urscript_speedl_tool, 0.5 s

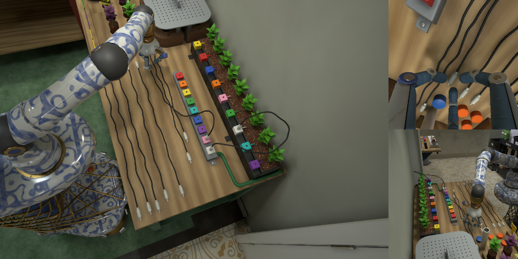R -111 889 726, 4 100 -2, -93 3 -36, 26, tips 0 -21 132, 18 11 133, -18 11 133. Base. Camera 929, 9 90 42, 100 -9 0

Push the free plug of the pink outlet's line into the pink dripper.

speedl(in_tool([-0.001, 0.000, 0.006, -0.05, -0.03, 0.01]), a=5)
rq_move(208)
set_thumb([0.000, 0.000, 0.000])
set_index([0.000, 0.000, 0.000])
set_middle([0.000, 0.000, 0.000])
set_base([0.000, 0.000, 0.000])
